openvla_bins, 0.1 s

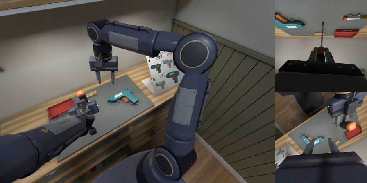R -149 -50 565, -10 70 70, -98 3 -17, 50. L -261 62 603, -33 -19 92, -91 31 -27, 26. Base. Camera 1488, 0 -65 -76

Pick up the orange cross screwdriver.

118 128 125 134 121 113 127 128 128 128 128 128 128 0 128 128 128
